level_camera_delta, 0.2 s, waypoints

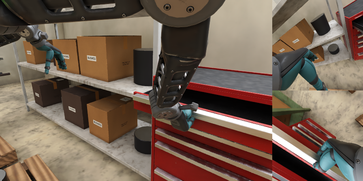R 213 295 616, 65 -3 76, 1 100 2, 4, tips 15 30 124, 21 53 126, 5 46 122, -12 50 121. L -392 167 856, 0 100 0, -33 0 -94, 96, tips 15 12 123, 21 -106 124, 4 -106 125, -13 -107 122. Base. Camera 1210, 0 31 95, 100 1 0

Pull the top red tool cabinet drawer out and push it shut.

R540500540498501502496t507543477i497471485m500498499r501494498 L500500500500500500500 B500500500
